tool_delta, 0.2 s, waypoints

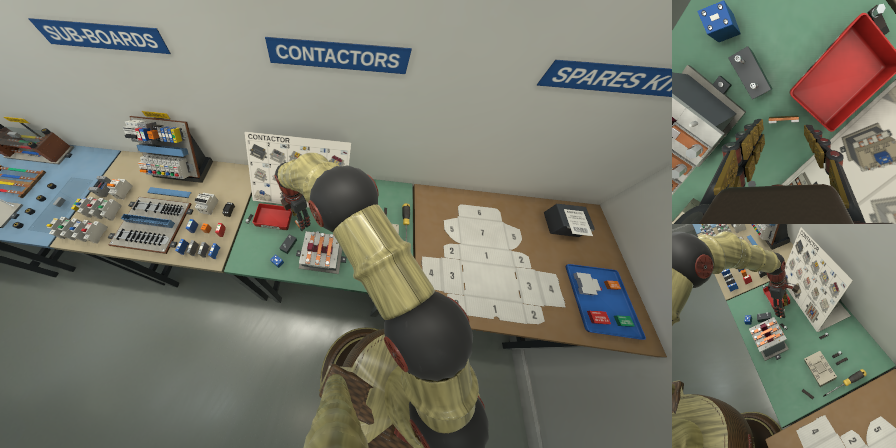R -148 875 493, 0 100 0, -60 0 80, 65. Camera 933, 0 88 47, 100 0 0

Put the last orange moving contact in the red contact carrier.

R503501514500499501500
